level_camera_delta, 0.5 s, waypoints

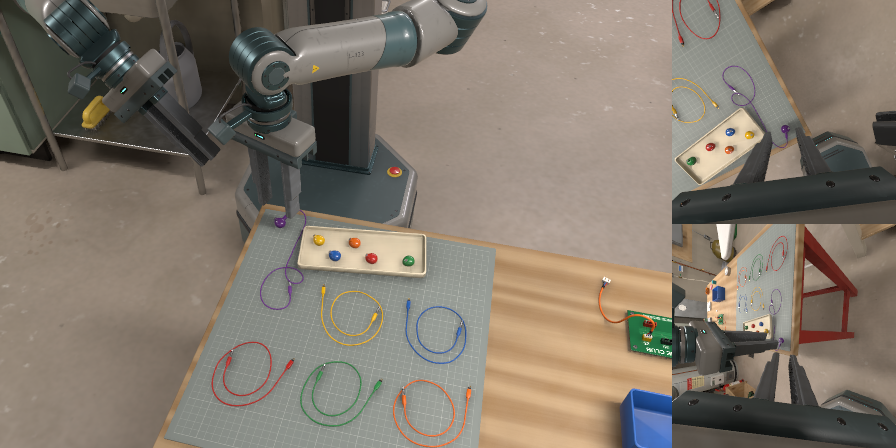R -210 653 764, 65 71 -27, -66 71 27, 18. L -95 712 713, 1 100 0, -83 1 56, 44. Camera 768, 0 73 68, 100 0 0

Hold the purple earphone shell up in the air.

R500500500 L495509499499500501500
